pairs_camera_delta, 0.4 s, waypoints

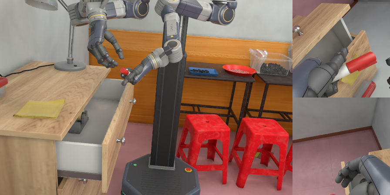R -97 -124 903, 61 75 28, -46 61 -64, 30, tips 15 24 124, 23 69 125, 6 70 125, -10 40 66, -21 39 59. L -115 -100 1002, -98 -17 -11, 16 -98 8, 0, tips 65 -96 79, 23 -42 58, 6 -42 52, -12 -41 47, -30 -43 47. Camera 1371, 6 -93 -36

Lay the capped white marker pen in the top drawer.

R: position x=+13 y=+12 z=+9 rotation rx=+7.6 ry=+12.9 rz=+8.5 grip=+4 thumb thumb_x=+0 thumb_y=-2 thumb_z=+1 index index_x=+0 index_y=+2 index_z=+1 middle middle_x=+0 middle_y=+2 middle_z=+0 ring ring_x=+0 ring_y=+0 ring_z=+0 little little_x=+0 little_y=+0 little_z=+0 | L: position x=+1 y=+12 z=-21 rotation rx=+5.1 ry=-12.1 rz=-6.5 thumb thumb_x=+0 thumb_y=+0 thumb_z=+0 index index_x=-1 index_y=-2 index_z=-1 middle middle_x=+0 middle_y=-3 middle_z=+1 ring ring_x=+0 ring_y=-2 ring_z=-1 little little_x=+0 little_y=-1 little_z=+0
